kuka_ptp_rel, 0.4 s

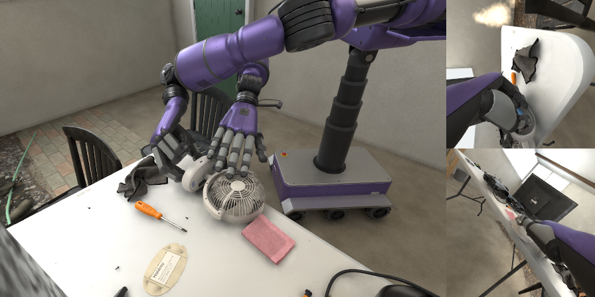R joints 69 -20 -94 54 57 -22 4, 660 529 -12, 19 34 -92, 17 91 37, 52, tips 97 182 130, 47 252 169, 7 268 178, -31 253 170, -69 215 149. L joints 94 28 -119 63 62 -99 65, 825 605 45, -58 47 -66, -69 -71 10, 29, tips 27 -54 219, 42 -100 220, 11 -120 220, -18 -70 116, -37 -68 104. Torso joints 402. Camera 729 1209 566, -1 -81 -58, -100 3 -2

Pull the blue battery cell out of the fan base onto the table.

R: PTP_REL {A1 0.00, A2 0.02, A3 0.00, A4 0.04, A5 -0.06, A6 -0.01, A7 0.06}
R: GRIP(37.3)
R: SET_middle({middle_x 0.1, middle_y -0.8, middle_z 1.2})
R: SET_little({little_x 0.0, little_y 1.2, little_z -1.3})
L: PTP_REL {A1 0.03, A2 0.02, A3 0.02, A4 0.12, A5 0.00, A6 -0.07, A7 0.07}
L: GRIP(18.7)
L: SET_thumb({thumb_x 0.6, thumb_y -6.1, thumb_z -3.0})
L: SET_index({index_x -0.9, index_y 7.3, index_z -1.7})
L: SET_middle({middle_x 0.0, middle_y 3.3, middle_z -1.4})
